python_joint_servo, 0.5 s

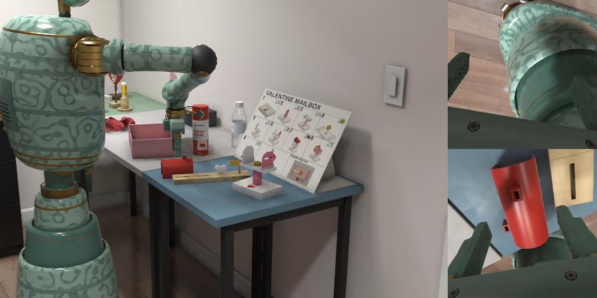R joints 96 33 -121 115 96 -73 128, 380 -142 873, 0 1 -100, -38 -92 -1, 72. L joints -34 6 -21 121 21 -99 51, 140 158 703, 0 0 -100, 0 -100 0, 110. Torso joints 358. Base. Camera -628 -1951 1484, 53 80 -28, 83 -55 0
right.servo_j([1.678, 0.576, -2.118, 2.013, 1.668, -1.266, 2.243])
right.gripper.move(0.072)
left.servo_j([-0.587, 0.104, -0.364, 2.113, 0.375, -1.723, 0.897])
left.gripper.move(0.110)
torso.move(0.358)
base.move(0.000, 0.000, 0.000)

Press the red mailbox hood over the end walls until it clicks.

right.servo_j([1.645, 0.556, -2.146, 1.975, 1.619, -1.219, 2.232])
left.servo_j([-0.587, 0.103, -0.364, 2.115, 0.375, -1.726, 0.897])
